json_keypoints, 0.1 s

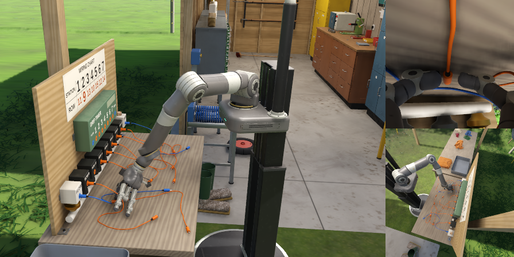R 684 182 9, 57 19 -80, -17 98 11, 22, tips 0 -24 158, 30 125 157, 0 22 160, -30 125 157. Base. Camera 589 1739 1005, -15 -91 -38, -99 15 3
{"arm": {"points": [616.3, 160.1, 105.3, 687.7, 161.7, 6.6, 680.6, 202.9, 11.1], "thumb": [0.0, -23.7, 157.5], "index": [30.3, 125.0, 156.8], "middle": [0.0, 21.7, 160.0], "ring": [-30.3, 124.8, 156.5]}, "base": [0.0, 0.0, 0.000]}

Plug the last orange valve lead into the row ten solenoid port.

{"arm": {"points": [615.7, 160.8, 104.2, 686.8, 164.7, 5.8, 680.3, 201.8, 9.8], "thumb": [0.0, -21.1, 157.5], "index": [30.3, 124.9, 156.9], "middle": [0.0, 18.2, 160.0], "ring": [-30.3, 124.9, 156.4]}, "base": [0.1, 0.0, 0.000]}
